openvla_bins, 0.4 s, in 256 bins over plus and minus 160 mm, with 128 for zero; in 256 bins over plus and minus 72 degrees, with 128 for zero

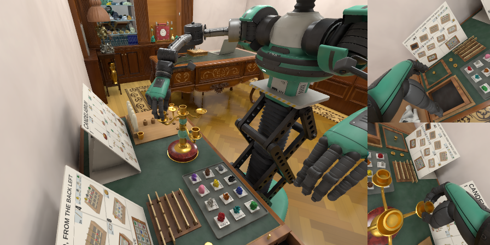R -81 -33 717, 1 84 54, -34 51 -79, 22, tips 15 29 124, 24 66 125, 6 66 125, -10 42 57, -22 40 53. L 262 95 346, 0 85 53, 91 -22 34, 96, tips 15 12 123, 21 -106 124, 4 -106 125, -13 -107 122, -28 -104 102. Base. Camera 579, 0 -85 -53

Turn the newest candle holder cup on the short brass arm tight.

129 129 127 128 190 167 20 128 128 128 128 128 128 128 128 128 128 129 127 128 129 127 128 128 128 128 128 128 255 128 128 128 128 128 128 128 128 128 128 128 128 128 128 128 128 128 128
